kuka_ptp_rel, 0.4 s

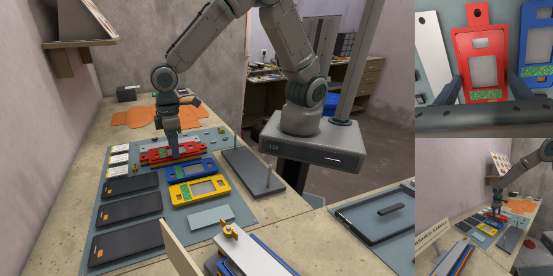R joints 35 31 -8 102 6 48 -2, 443 -338 41, 0 0 -100, 69 72 0, 78. Torso joints 419. Base. Camera 879 37 371, -77 -43 -47, -47 88 -4

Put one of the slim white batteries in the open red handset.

PTP_REL {A1 0.00, A2 3.69, A3 -0.01, A4 -10.25, A5 0.05, A6 6.57, A7 0.77}
